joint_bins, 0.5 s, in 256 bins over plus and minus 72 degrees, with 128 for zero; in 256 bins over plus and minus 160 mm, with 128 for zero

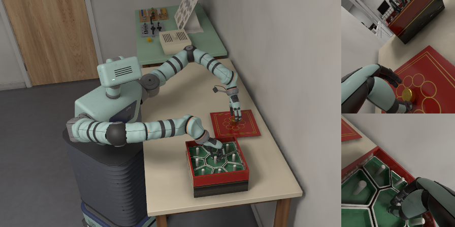R joints 129 37 -98 75 108 -57 57, 664 43 905, 0 0 -100, 87 49 0, 4, tips 13 30 105, 18 44 106, 3 49 106. L joints 86 107 -73 103 132 -52 -11, 550 402 856, 0 0 -100, -83 56 0, 42, tips 12 -12 105, 18 -67 105, 4 -67 106. Torso joints 99. Base. Camera 1265 -902 1924, -54 62 -57, 78 62 -7

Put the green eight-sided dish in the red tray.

128 128 128 128 128 128 128 40 128 121 129 128 135 129 128 135 129 123 126 126 128 125 136 124 95 128 123 128 128 133 128 128 134 128 128 128 128 128
